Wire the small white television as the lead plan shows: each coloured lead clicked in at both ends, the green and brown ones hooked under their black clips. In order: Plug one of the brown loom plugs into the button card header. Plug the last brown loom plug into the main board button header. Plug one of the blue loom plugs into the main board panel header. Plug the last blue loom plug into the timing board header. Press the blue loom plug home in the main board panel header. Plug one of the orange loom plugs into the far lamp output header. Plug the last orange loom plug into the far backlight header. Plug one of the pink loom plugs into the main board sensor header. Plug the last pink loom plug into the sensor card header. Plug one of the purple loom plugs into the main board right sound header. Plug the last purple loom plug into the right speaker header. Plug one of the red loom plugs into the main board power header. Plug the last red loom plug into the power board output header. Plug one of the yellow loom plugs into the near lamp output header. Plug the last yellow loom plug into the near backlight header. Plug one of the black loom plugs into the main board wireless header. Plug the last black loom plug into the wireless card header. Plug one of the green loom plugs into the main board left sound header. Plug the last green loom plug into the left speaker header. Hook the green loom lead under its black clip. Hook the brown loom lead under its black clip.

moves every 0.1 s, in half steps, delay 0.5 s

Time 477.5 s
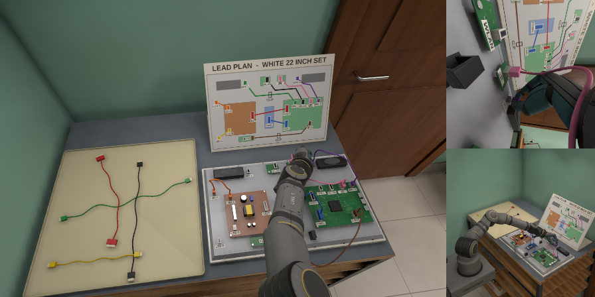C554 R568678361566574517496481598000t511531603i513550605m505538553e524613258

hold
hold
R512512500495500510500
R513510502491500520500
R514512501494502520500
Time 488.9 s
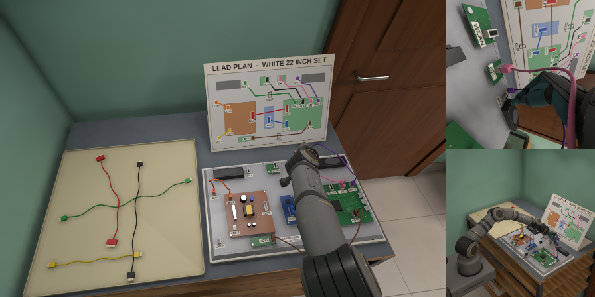C554 R569674360561579507489500599000t507544602i516531601m505540556e537601261

Ri498513500
Ri499504499
Ri500501499
hold
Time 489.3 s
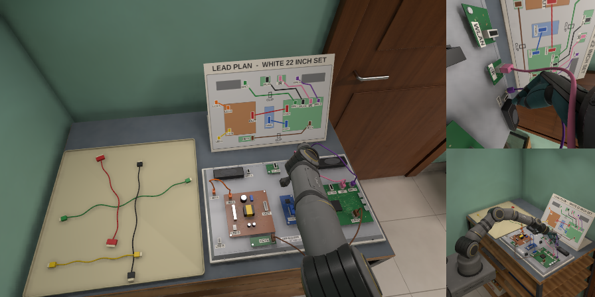C554 R569674360561579507489500599000t507538603i515538604m505538559e537601261

hold
hold
hold
hold
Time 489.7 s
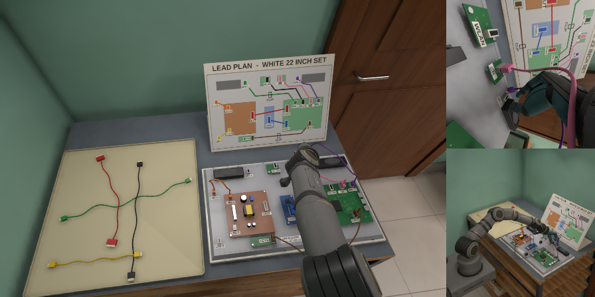C554 R569674360561579507489500599008t512525604i513554606m505537562e537601261

hold
Rt500498500i500503500
hold
Rt500498500
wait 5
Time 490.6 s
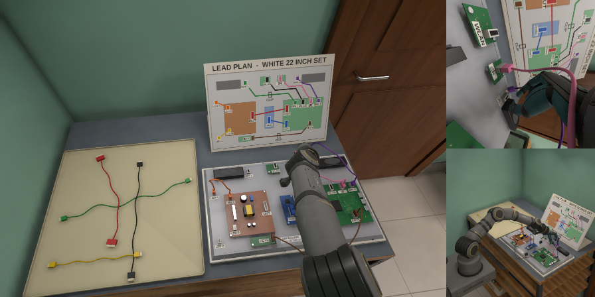C554 R569674360561579507489500599011t512523604i513556605m505537562e537601261

hold
R500498496
R498496489
R496494486
R496494486
R494492487
R494490490
R493484493
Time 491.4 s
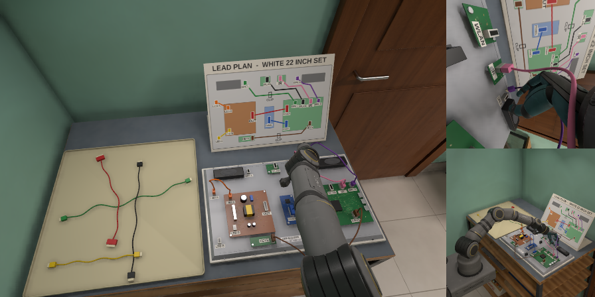C554 R569674360561579507489500599012t512522604i513557605m505537562e537601261

R491478496
R490476499
R488476500
R491474501
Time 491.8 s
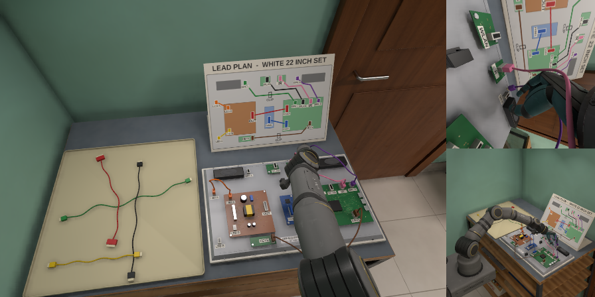C554 R568674358561579507489500599012t512522604i513557605m505537562e535599260

R491476501
R494482501
hold
hold
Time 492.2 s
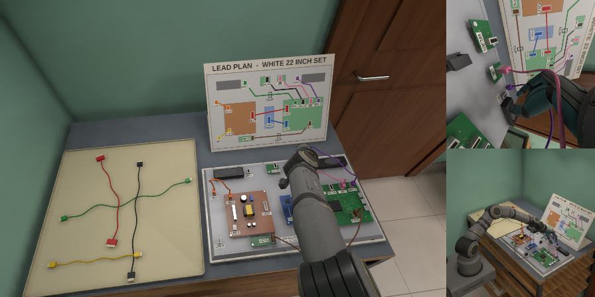C554 R566671357562579507489500599012t512522604i513557605m505537562e535597258

hold
hold
hold
hold
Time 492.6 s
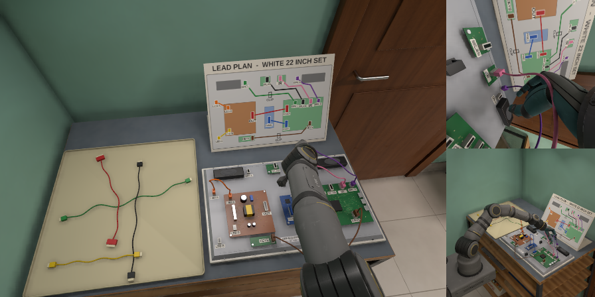C554 R565667357561579507489500599012t512522604i513557605m505537562e535595257

hold
R499500498498500515500
R497498499496500531500
R496496498494500544500
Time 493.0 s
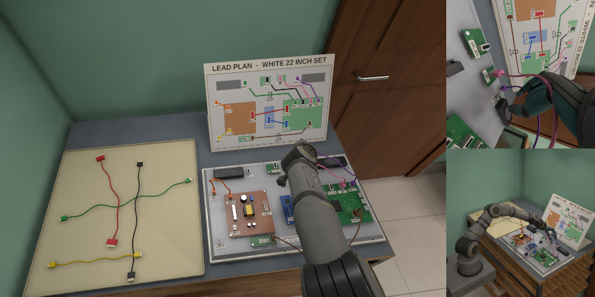C554 R565666357562579507489500599012t512522604i513557605m505537562e535595257

R494496499494500548500
R494496499494498551500
R496494500494498548500
R498494501498498534500
R498494501
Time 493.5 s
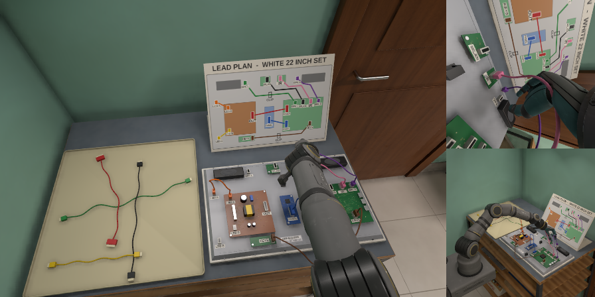C554 R564667357554584505489500599012t512522604i513557605m505537562e538593258

R497498499500500507500
hold
hold
hold
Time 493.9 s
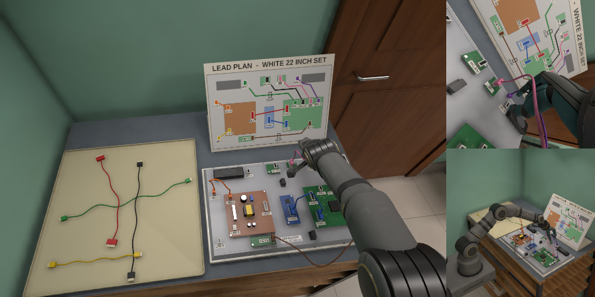C554 R562667357529596503489500599012t512522604i513557605m505537562e552588259

hold
hold
hold
R501504509502496487500t500497500i499503500
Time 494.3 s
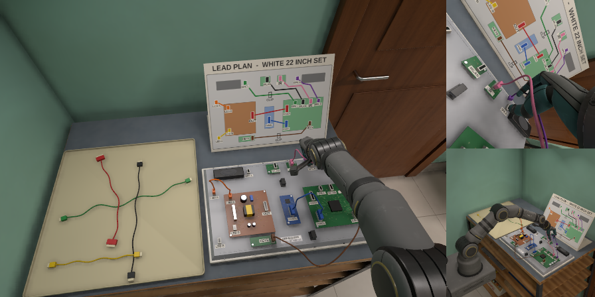C554 R562666357524597503489500599012t512522604i513557605m505537562e556587259

R500508519503490475500
R496512524507484465500
R497512523507480463500i500501500
R500514519509478461500
R502514518509476461500
R502518515511474465500
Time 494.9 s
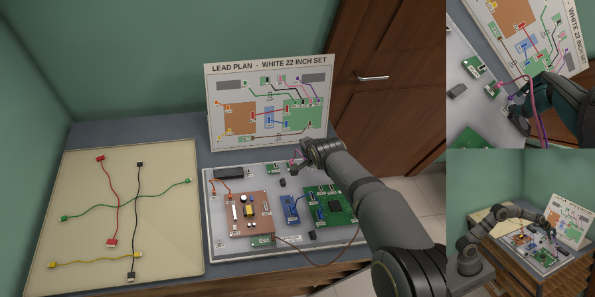C554 R562666357525597503488500599012t512522604i513557605m505537562e555587259

R506522513512472469500
R509526511509472473500
R512530509510472478500
R509522506507480484500
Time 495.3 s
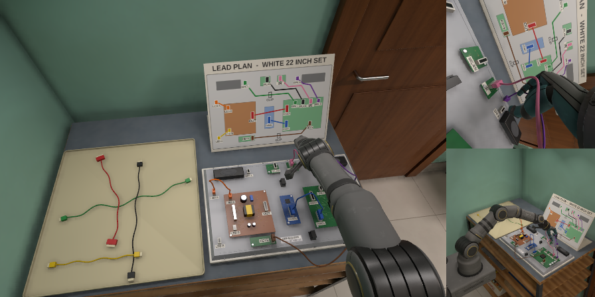C554 R562669361546588511477500597016t512520604i513559605m505537562e547593261

hold
hold
hold
hold
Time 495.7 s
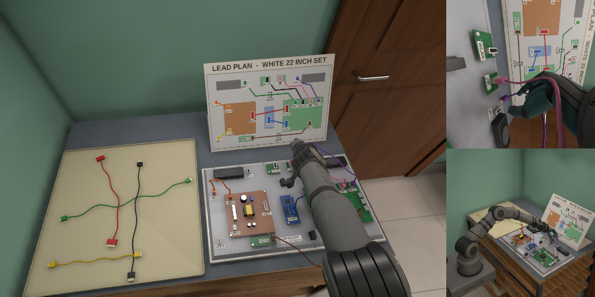C554 R563672364557579522464500593016t512520604i513559605m505537562e542596261

hold
hold
hold
hold
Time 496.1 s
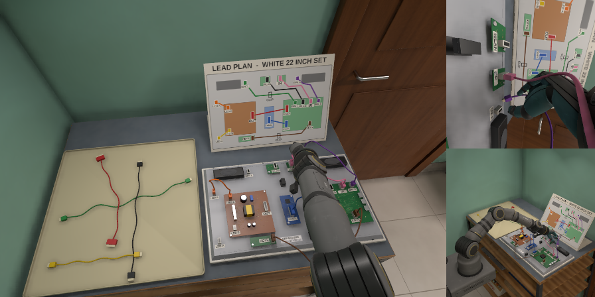C554 R564674365560574530456500590016t512520604i513559605m505537562e540598261

hold
hold
hold
R506508501487490498500t500503500i500497500
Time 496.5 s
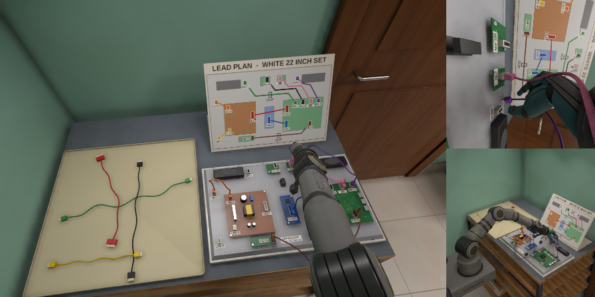C554 R564674365560574530456500590016t512520604i513559605m505537562e540598261

R508512505479480496500t501504500
R512510509475474497500t500502500i500499500
R512506509477474497500t500502500i500498500
R510506508485482498500t501506499i501494499m500500499
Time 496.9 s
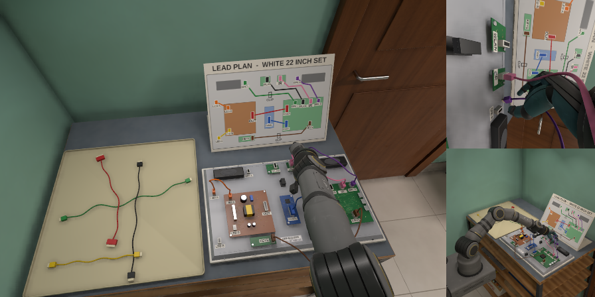C554 R564674365560574530456500590016t512520604i513559605m505537562e540598261

R508510505t500501500i500499500m500500501
R504510502t500499500m500500501
Rm500500501
hold
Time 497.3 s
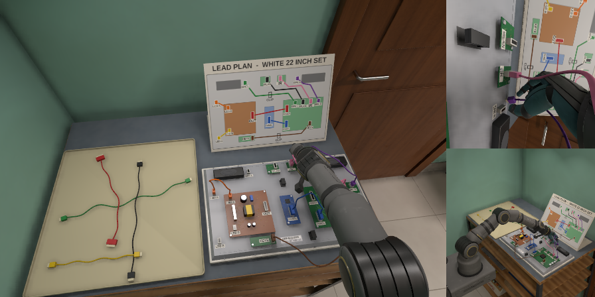C554 R565677365559576527447511584012t513522604i513557605m505537562e550597263

hold
hold
hold
hold
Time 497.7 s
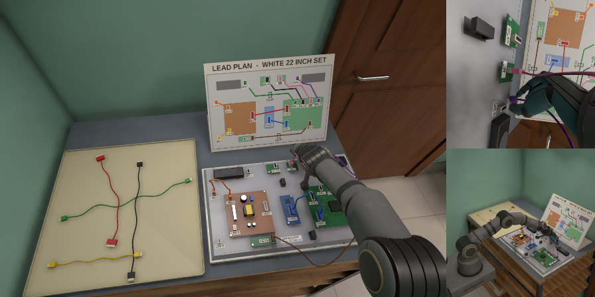C554 R566678366558577527442515580010t513523604i513556605m505537563e559599265

hold
R502500499
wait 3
Rt500505500i500496500
hold
Rt500505500i500496500
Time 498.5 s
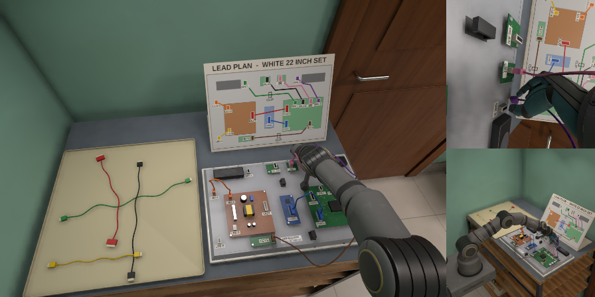C554 R566678366558577527442515580011t513523604i513556605m505537563e559599265

Rt500504500i500496500
Rt500504500i500496500
Rt500504500i501495500
Rt500504500i501495500
Rt500501499i500498499
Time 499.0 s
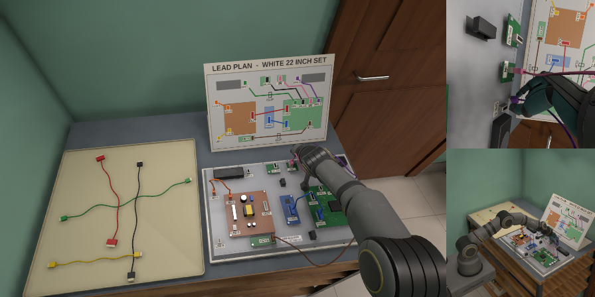C554 R566678366558577527442515580006t513527604i513553605m505537563e559599265

Rt501506498i501494498m500500499
Rt501510496i502490496m500500497
Rt501513496i502488496
Rt501512496m500500497
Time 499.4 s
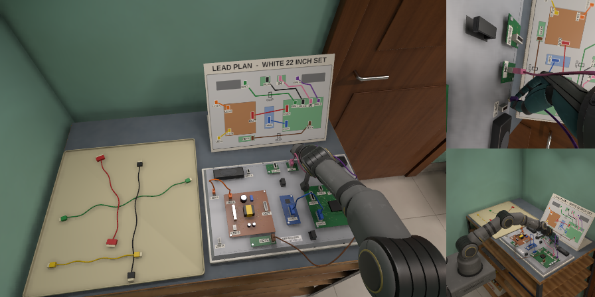C554 R566678366558577527442515580001t513530605i513550605m505537563e559599265

Rm500500497
hold
Rm500500497
hold
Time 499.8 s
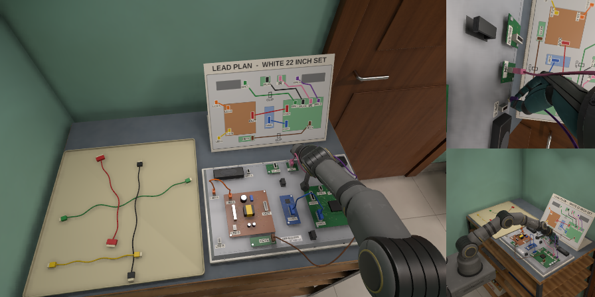C554 R566678366558577527442515580000t513531604i514548605m505537561e559599265

hold
Rm500500498
hold
hold
R500488500t501513495i502487494m500500498
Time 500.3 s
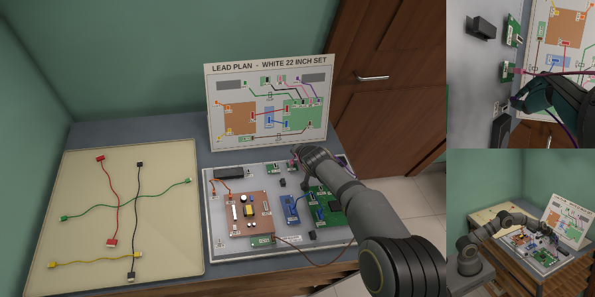C554 R566678366558577527442515580000t513531604i514548605m505537556e559599265

R502478499501498502500t501514495i502486494
R503470498499492503500m500501498
R506468494499484506500
R507468493498474508500
R508468490498466508500
R510468489499462510500
R510466489499460510500
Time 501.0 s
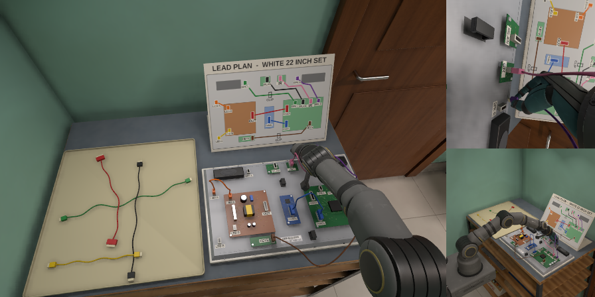C554 R566677366558577527442515580000t513531604i513548605m505537554e559598265

R510466489500458512500
R511466491500460512500
R510474494501472509500
hold
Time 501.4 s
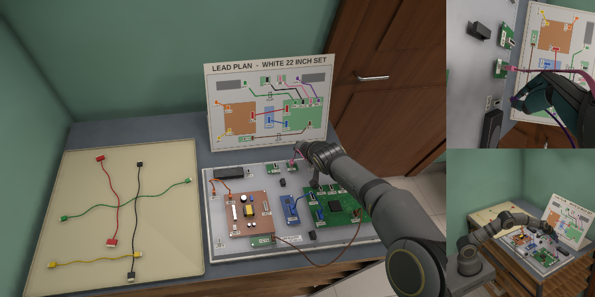C554 R567672365551579533432514572000t513531604i513548605m505538553e569595263

R502494499499494503500
hold
hold
hold
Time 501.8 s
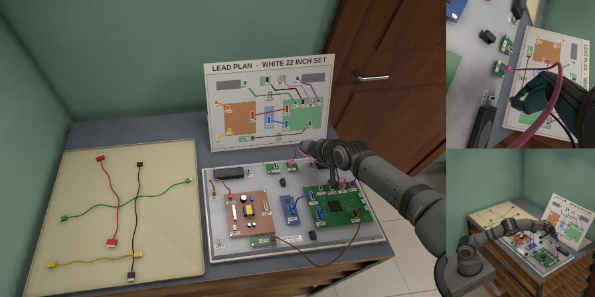C554 R568666363537582544416509553000t513531604i513548605m505538553e588598258

R499500498
R495500496 B502497500
R489500490 B504494500
R485500488 B505492500
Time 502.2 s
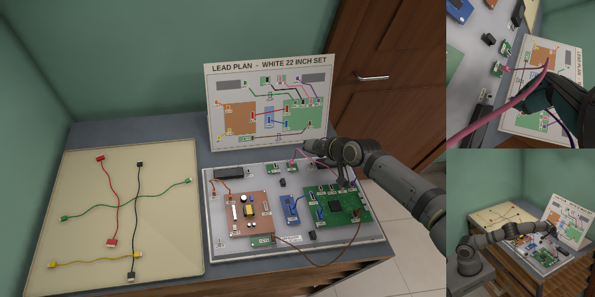C554 R568665363533583545413508549000t512531604i513548605m505538553e589599258

R481500484 B506490500
R475498478 B507489500
R475498478 B508488500
R474500476 B508488500
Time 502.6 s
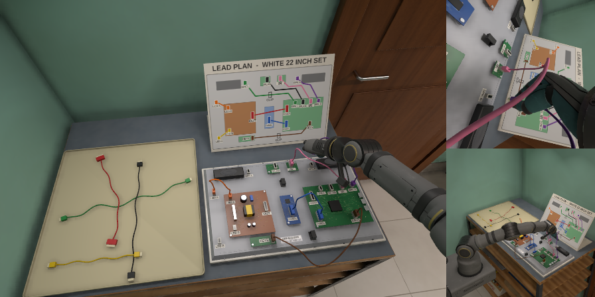C554 R568665363533583545413508549000t512531604i513548605m505538553e590599258

R475500478t502514495i502487495 B508488500
R479500480 B507490500
R481500484 B505492500
R485498488 B503495500
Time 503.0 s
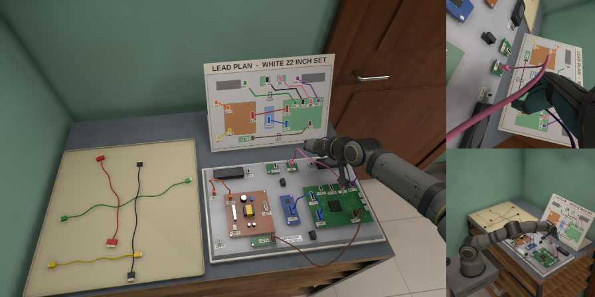C554 R569665364533583545413508549000t512531604i513548605m505538553e592596260

hold
hold
hold
R500500500
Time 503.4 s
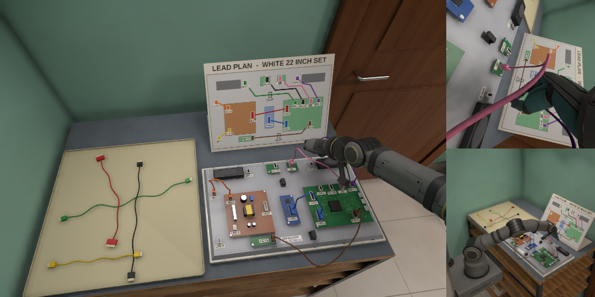C554 R569665364533583545413508549000t513532604i513548605m505538553e595592262

hold
hold
hold
hold
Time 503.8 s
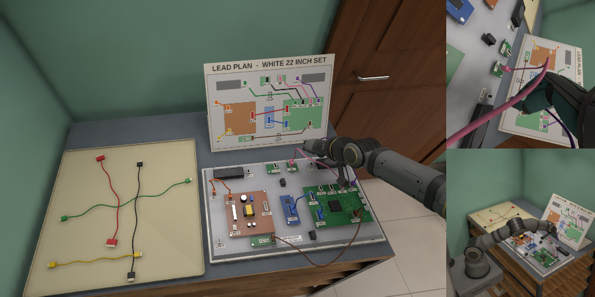C554 R568665363533583545413508549000t513532604i513548605m505538553e595590263

hold
R502502496498486504500
R506504494498470508500
R510506494497458511500
R514504496498454513500
R511506495497454514500
R511506495497454514500
R511512495497454514500
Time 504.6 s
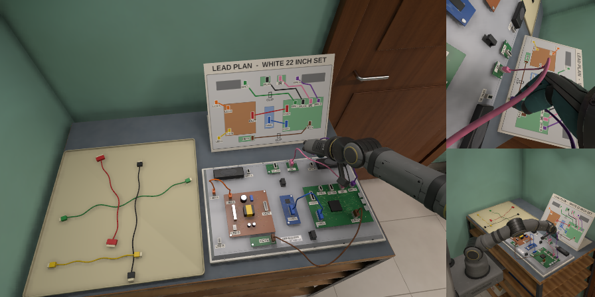C554 R568666363529584546410507544000t513532604i513548605m505538553e599593262

R511518495497456514500
R510526494498460513500
R509532495499468510500
R504532495499478506500
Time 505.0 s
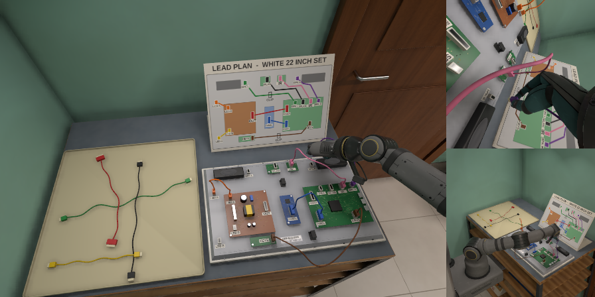C554 R569667362513586550402502522000t513532604i513548605m505538553e607604262

R502528499
hold
R500508500
hold
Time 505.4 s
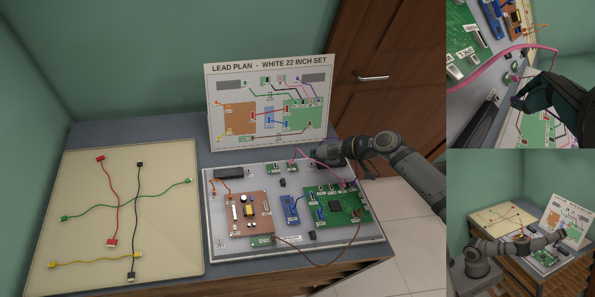C554 R571671361492586550400494495000t513532604i513548605m505538553e608618265

hold
hold
hold
hold
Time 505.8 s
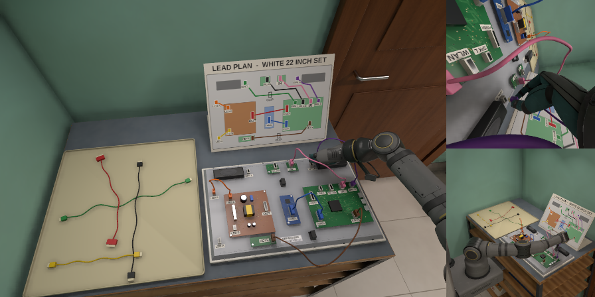C554 R571674361489587549401493490000t513532604i513548605m505538553e607622266

hold
R500504500502506503500
R501508497503510505500
R501510497503510505500
R499508498
R500506500
R500506500501502502500
R500506500499502503500
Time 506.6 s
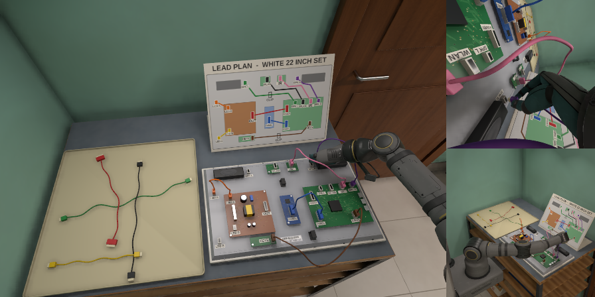C554 R571674361489587549401493491000t513532604i513548605m505538553e607622266

R500508500500502504500
hold
hold
R500504500
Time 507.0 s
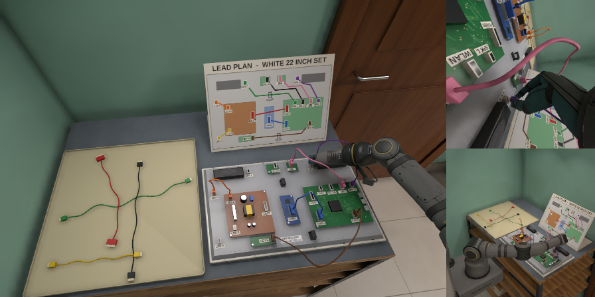C554 R571676361489586551401490495000t513532604i513548605m505538553e609622264

hold
hold
Rt505521491i504481491
R501506502498502501500t505523489i505478489
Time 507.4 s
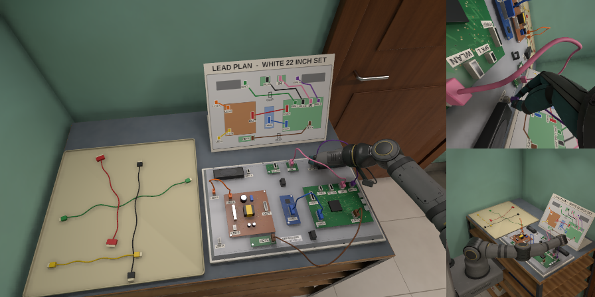C554 R571676361488585551401488497000t512532604i513548605m505538553e610623264

R503508501499502503500t505524489i505477489
R502510499499502506500
R502510499
hold
hold
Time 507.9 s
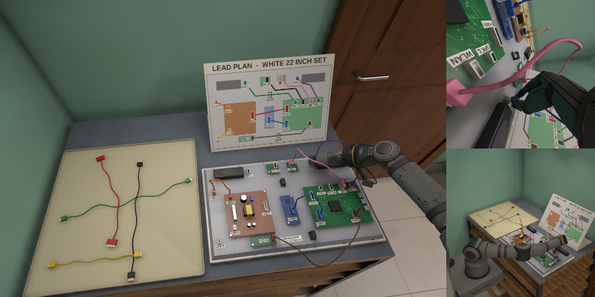C554 R571676361488585551401488497000t512532604i513548605m505538553e610623264

hold
hold
hold
R499508503496500500500
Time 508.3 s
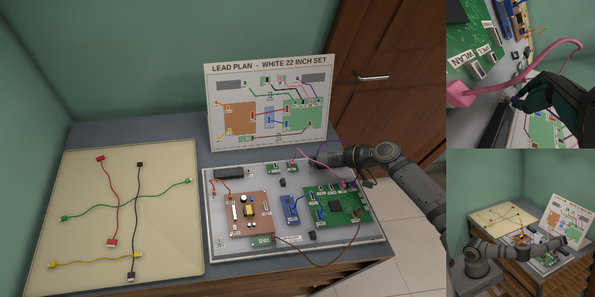C554 R571677360487585551401486498000t512533604i513548605m505538553e610624264

R499508503493502500500
R500510504492502502500
R502512503495502503500
hold
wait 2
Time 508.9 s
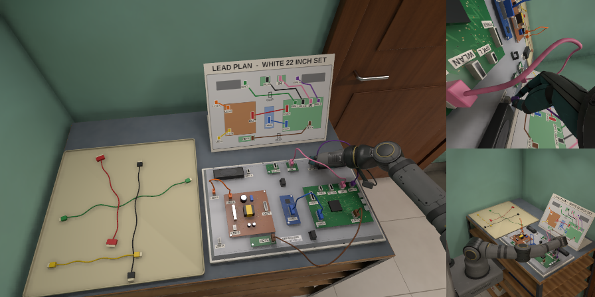C554 R571677360486585551401486498000t512533604i513548605m505538553e610624264

hold
hold
hold
Rt508529484i507470482
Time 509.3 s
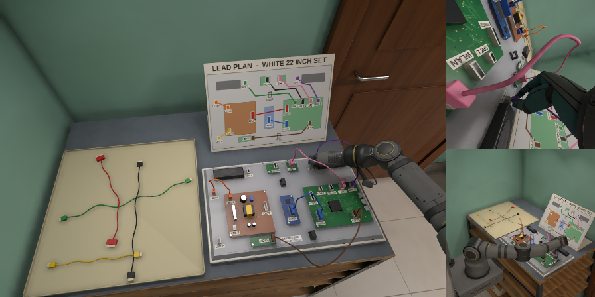C554 R571677361486586549401484499000t511534604i513549605m505538553e609625265

Rt508530482i507468480
R501512502498502501500
R501514502499504503500
R501518502499504506500
R503520501499504506500
R503520501499504506500
hold
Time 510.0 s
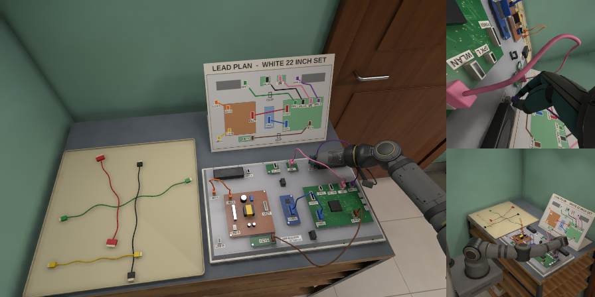C554 R571677361485586549401484499000t511534603i513548605m505538553e609625265

hold
Rt510528484
hold
hold
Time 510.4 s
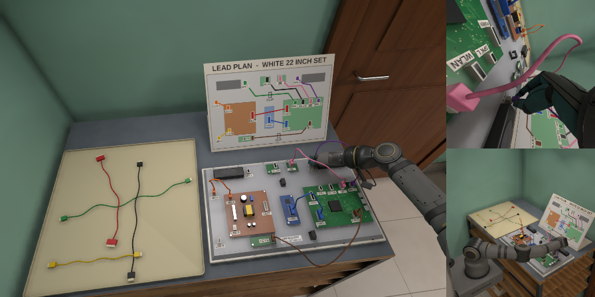C554 R571678361484586549402481502000t510536603i513549606m505538553e610626264

R498504501
R497498499500500500500
hold
hold
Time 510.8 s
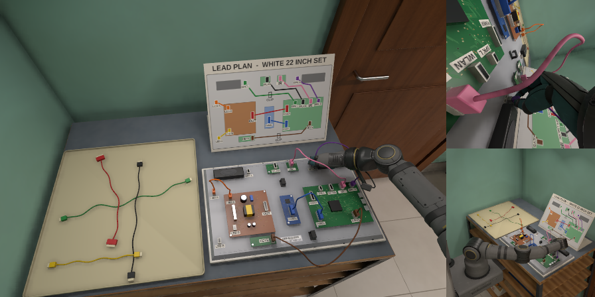C554 R571678361483586549402479503000t510536603i514549606m505538553e610626264

Rt510529483i507467479
hold
hold
Rt506516493i503482492
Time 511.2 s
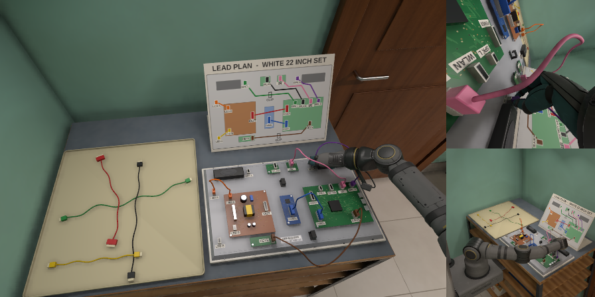C554 R571678361483586549402479503000t511535603i514549605m505538553e610626263

Rt499500500i500500501
R500500500t500499500i500501500
Rt500499500i500502500
Rt501498500i500502499
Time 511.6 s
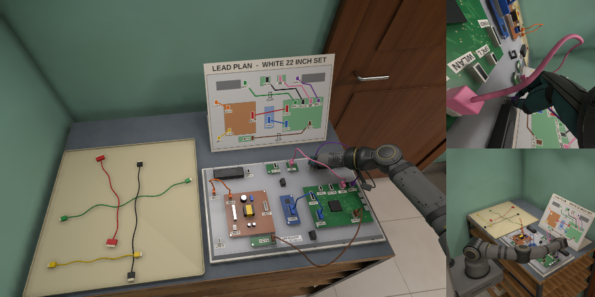C554 R571678361483586549402479503000t511535603i514549605m505538553e611626263

Rt501497500
Ri500502500
R500500500t501496500
Ri500501500
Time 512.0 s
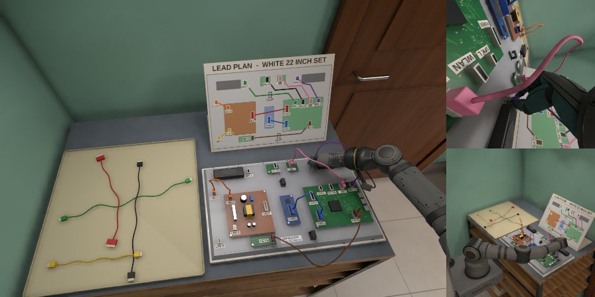C554 R571678360483586549402479503000t510533603i513551606m505538552e611626263

Ri500499500
Rt501496501i500499500
Rt501495501
hold
hold
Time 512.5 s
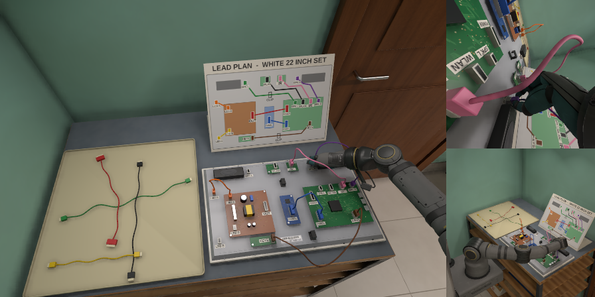C554 R571678360483586549402479503001t510532603i513553606m505538552e611626263

R504490495t502495502
R505476490t502494502
R506456482
R505442478
R504430476t500499500m500499504
R503424475
R500414474497508502500t500501500m500499507
R496404474492518502500m500500504e521438466
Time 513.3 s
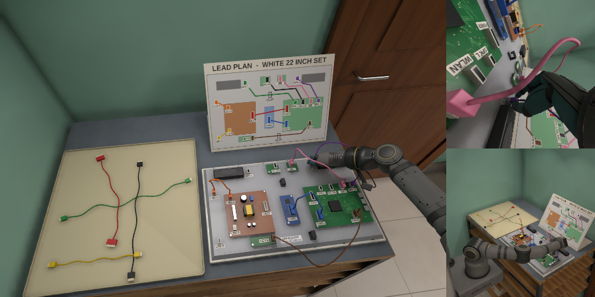C554 R571677360483586549402479503003t512529603i513553606m505538552e611625263

R493396474489528505500i499500500m500501503e517424459
R490396476487532506500m500500502e506416461
R488414477485536507500m500500502
R486434478483540506500
